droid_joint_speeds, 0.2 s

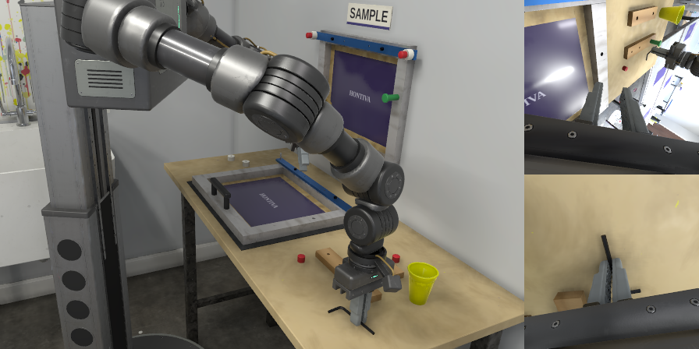R joints 78 27 -126 66 -48 5 8, 565 -329 9, 0 0 -100, -80 -60 0, 5. L joints 45 50 -67 109 -43 -1 139, 456 141 143, 13 -76 -64, 11 -63 77, 25. Torso joints 877. Base. Camera 414 -1086 602, -6 93 -37, 100 7 3

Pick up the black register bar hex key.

[0.08, 0.05, 0.02, 0.13, -0.06, -0.04, 0.04, 1.00, -0.01, 0.01, 0.00, 0.01, 0.01, -0.01, 0.00, 0.77, 0.000, 0.000, 0.000, 0.00]
